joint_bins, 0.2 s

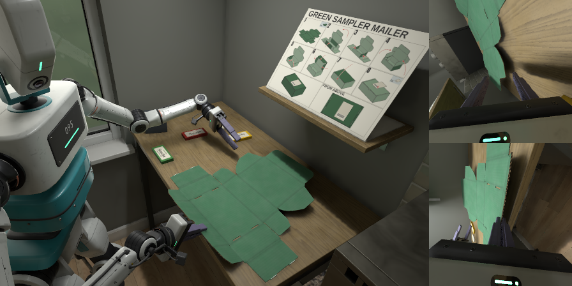R joints 32 50 -57 116 40 -34 -68, 503 -70 32, 57 62 -54, -45 -30 -84, 3. L joints 39 31 9 55 81 -79 -1, 653 348 85, 59 -70 -41, -3 48 -88, 70. Torso joints 381. Base. Camera 506 -677 775, 4 83 -56, 100 -4 2

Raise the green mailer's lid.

128 128 128 128 128 128 128 0 131 126 126 124 126 131 128 139 128 128 128 128
